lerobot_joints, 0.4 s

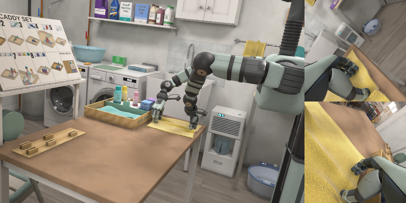R joints 91 10 6 46 -39 -38 -64, 594 -135 14, 1 0 -100, 16 99 0, 47, tips 13 8 104, 20 67 105, 5 67 105, -8 34 55. L joints 95 0 49 89 12 -11 -95, 393 -113 14, 0 0 -100, 16 99 0, 46, tips 12 -8 104, 18 -68 105, 3 -66 105, -10 -68 102. Torso joints 750. Base. Camera 295 1237 480, 23 -94 -25, -95 -27 12
{"right_j1.pos": 91.5, "right_j2.pos": 9.8, "right_j3.pos": 6.3, "right_j4.pos": 46.3, "right_j5.pos": -39.5, "right_j6.pos": -37.6, "right_j7.pos": -63.9, "right_grip.pos": 58, "right_thumb_x.pos": 12.8, "right_thumb_y.pos": 7.6, "right_thumb_z.pos": 104.3, "right_index_x.pos": 20.1, "right_index_y.pos": 67.0, "right_index_z.pos": 105.0, "right_middle_x.pos": 5.4, "right_middle_y.pos": 67.5, "right_middle_z.pos": 105.0, "right_ring_x.pos": -8.4, "right_ring_y.pos": 33.9, "right_ring_z.pos": 55.3, "left_j1.pos": 94.9, "left_j2.pos": 0.2, "left_j3.pos": 49.3, "left_j4.pos": 88.5, "left_j5.pos": 12.3, "left_j6.pos": -11.1, "left_j7.pos": -95.1, "left_grip.pos": 57, "left_thumb_x.pos": 12.3, "left_thumb_y.pos": -8.4, "left_thumb_z.pos": 104.1, "left_index_x.pos": 17.9, "left_index_y.pos": -67.8, "left_index_z.pos": 104.8, "left_middle_x.pos": 3.5, "left_middle_y.pos": -66.5, "left_middle_z.pos": 104.6, "left_ring_x.pos": -10.3, "left_ring_y.pos": -67.5, "left_ring_z.pos": 102.4, "t1.pos": 750.1, "forward.pos": 0.0, "left.pos": 0.0, "turn_left.pos": 0.0}

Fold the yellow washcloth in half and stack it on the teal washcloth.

{"right_j1.pos": 91.0, "right_j2.pos": 9.7, "right_j3.pos": 6.5, "right_j4.pos": 45.9, "right_j5.pos": -39.3, "right_j6.pos": -37.8, "right_j7.pos": -63.9, "right_grip.pos": 0, "right_thumb_x.pos": 15.2, "right_thumb_y.pos": 43.2, "right_thumb_z.pos": 95.4, "right_index_x.pos": 18.4, "right_index_y.pos": 49.8, "right_index_z.pos": 101.8, "right_middle_x.pos": 4.4, "right_middle_y.pos": 51.4, "right_middle_z.pos": 100.3, "right_ring_x.pos": -8.3, "right_ring_y.pos": 33.9, "right_ring_z.pos": 53.3, "left_j1.pos": 94.7, "left_j2.pos": 0.0, "left_j3.pos": 49.2, "left_j4.pos": 88.4, "left_j5.pos": 12.4, "left_j6.pos": -11.2, "left_j7.pos": -95.2, "left_grip.pos": 4, "left_thumb_x.pos": 14.8, "left_thumb_y.pos": -42.4, "left_thumb_z.pos": 95.9, "left_index_x.pos": 16.8, "left_index_y.pos": -49.2, "left_index_z.pos": 102.1, "left_middle_x.pos": 3.4, "left_middle_y.pos": -57.0, "left_middle_z.pos": 103.1, "left_ring_x.pos": -10.3, "left_ring_y.pos": -61.5, "left_ring_z.pos": 102.4, "t1.pos": 749.6, "forward.pos": 0.2, "left.pos": 0.1, "turn_left.pos": 0.0}
